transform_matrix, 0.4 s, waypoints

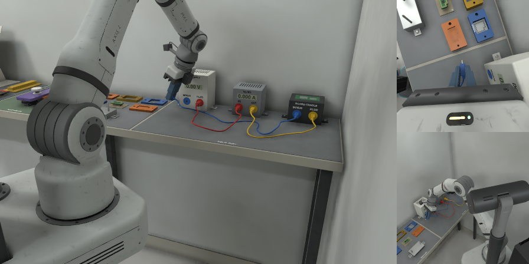R 554 308 68, -10 41 -90, 97 24 0, 12. Base. Camera -165 -600 399, 63 67 -38, 73 -68 1
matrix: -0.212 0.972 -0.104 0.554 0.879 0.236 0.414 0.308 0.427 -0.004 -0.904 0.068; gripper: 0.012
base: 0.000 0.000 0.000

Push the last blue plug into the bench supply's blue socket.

matrix: 0.056 0.998 0.022 0.564 0.902 -0.060 0.427 0.298 0.428 -0.004 -0.904 0.095; gripper: 0.000
